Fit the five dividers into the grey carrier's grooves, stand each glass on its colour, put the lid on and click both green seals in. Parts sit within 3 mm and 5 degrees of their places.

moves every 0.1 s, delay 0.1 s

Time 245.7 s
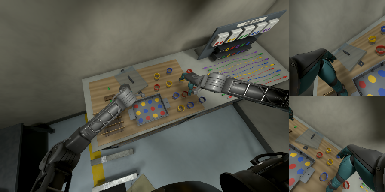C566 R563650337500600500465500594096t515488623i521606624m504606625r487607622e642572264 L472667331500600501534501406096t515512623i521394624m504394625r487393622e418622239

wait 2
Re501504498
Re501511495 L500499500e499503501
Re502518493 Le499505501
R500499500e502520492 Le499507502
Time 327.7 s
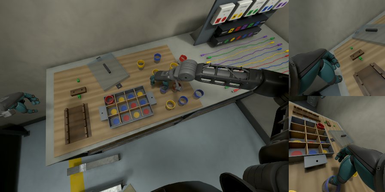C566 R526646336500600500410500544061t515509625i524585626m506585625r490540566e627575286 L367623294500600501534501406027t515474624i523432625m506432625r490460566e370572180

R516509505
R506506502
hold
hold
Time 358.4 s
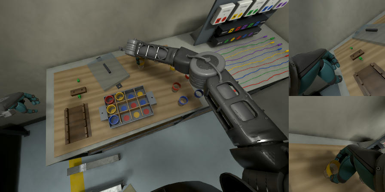C566 R493644388500600500543500590045t515515624i523575625m507575625r490540559e552572311 L367623294500600501534501406027t515474624i523432625m506432625r490460566e370572180

R497465466e526474505
R496482450e526480503
R496494442r500501499
R497499441
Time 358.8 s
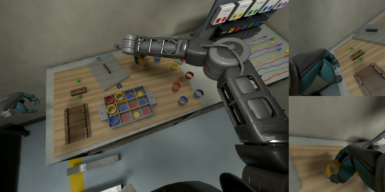C566 R492634374500600500543499590045t515515624i524575625m507575625r490541557e560565313 L367623294500600501534501406027t515474624i523432625m506432625r490460566e370571180

R496500440
R495501440r500501499e509496500
R495502439e504497500
R496501440e500498500
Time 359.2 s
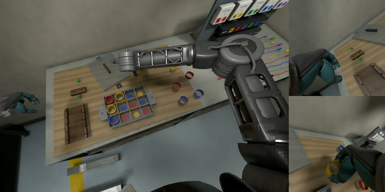C566 R490634347500600501543499590045t515515624i524575625m507575625r490543556e566562313 L367622294500600501534501406027t515474624i523432625m506432625r490460566e370572180

R496501440e498499500
R496501440e494502500
R495501439e490502500
R495501440e483501499
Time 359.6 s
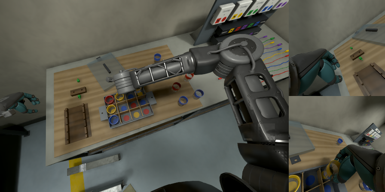C566 R489634327500600501543499590045t515515624i524575625m507575625r490543556e566563313 L367623294500600501534501406027t515474624i523432625m506432625r490460566e370572180

R495501440e478490498
R496502444e475484497
R496503450e471485495
R497509462e476495496
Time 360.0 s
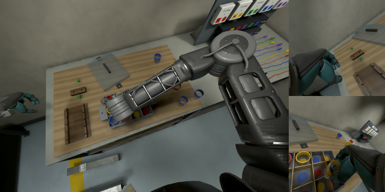C566 R488635303500600501543499590045t515515624i524575625m507575625r490543556e558560312 L367622294500600501534501406027t515474624i523432625m506432625r490460566e370572180

R498517477e485505498
R500517490e492510499
R500510498e497506500
hold
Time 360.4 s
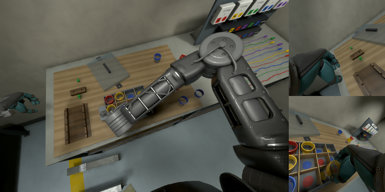C566 R487640295500600500544500590045t515515624i524575625m507575625r490543556e550560311 L367622294500600501534500406027t515474624i523432625m506432625r490460566e370572180

hold
hold
hold
hold
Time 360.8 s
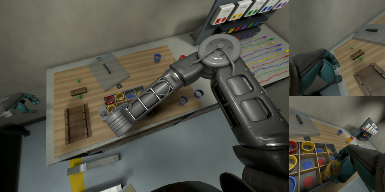C566 R487641295500600500544500590045t515515624i524575625m507575625r490543556e550561311 L367623294500600501534501406027t515474624i523432625m506432625r490460566e370572180

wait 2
R501510502
R501520504500500499500
R501528503
R499528501
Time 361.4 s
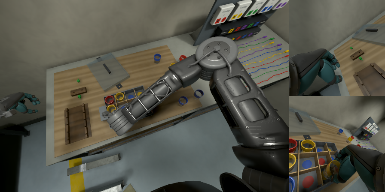C566 R487646296501600500544500590045t515515624i524575625m507575625r490543556e550563311 L367623294500600501534501406027t515474624i523432625m506432625r490460566e370572180

R500524500
R500517501t501511498i499495499m500493498e496507499
R500509501t500504500i500498500m500498500
Rt500499500i500501500m500501500
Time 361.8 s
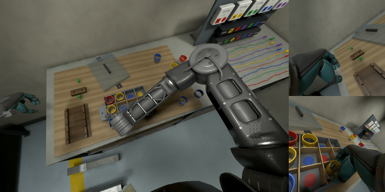C566 R487655296501600500543500590046t515514624i524575625m507575625r490543556e548568310 L367623294500600501534501406027t515474624i523432625m506432625r490460566e370572180

R500500500t500497500i500503500m500503500
Rt500496500i500505500m500505500
Rt500495500i500506500m500507500r500498504
Rt500498500m500505500r500499505
